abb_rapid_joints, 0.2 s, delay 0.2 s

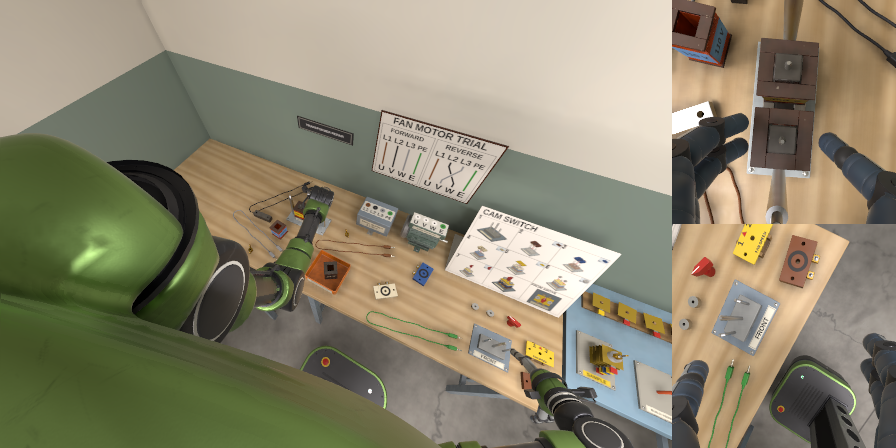R joints 52 -21 123 45 -86 91, 339 -401 196, 22 -14 -97, -80 -59 -10, 126, tips 0 -75 146, 12 74 147, -12 74 147. L joints 15 13 71 -13 -42 166, 589 427 97, -4 37 -93, 100 5 -2, 60, tips 0 39 146, 12 -38 147, -12 -38 147. Torso joints 841. Camera 94 35 983, 46 26 -85, 50 -87 0
T_ROB_R: MoveAbsJ [51.8,-21.0,123.2,45.1,-86.5,91.0], vmax, fine, tool0;
T_ROB_R: g_MoveTo 126.1;
T_ROB_R: Set_thumb [0.0,-74.9,145.6];
T_ROB_R: Set_index [11.5,73.7,146.7];
T_ROB_R: Set_middle [-11.5,73.7,146.7];
T_ROB_L: MoveAbsJ [15.0,13.2,71.4,-12.9,-42.1,166.1], vmax, fine, tool0;
T_ROB_L: g_MoveTo 59.5;
T_ROB_L: Set_thumb [0.0,38.7,145.7];
T_ROB_L: Set_index [11.5,-37.9,146.6];
T_ROB_L: Set_middle [-11.5,-37.8,146.6];
Set_torso [840.9];

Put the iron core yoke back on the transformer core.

T_ROB_R: Set_index [11.5,73.6,146.8];
T_ROB_R: Set_middle [-11.5,73.6,146.8];
T_ROB_L: MoveAbsJ [21.0,11.3,86.2,-5.5,-54.0,155.2], vmax, fine, tool0;
T_ROB_L: g_MoveTo 29.9;
T_ROB_L: Set_thumb [0.0,23.2,143.8];
T_ROB_L: Set_index [11.5,-24.6,145.2];
T_ROB_L: Set_middle [-11.5,-24.7,145.2];
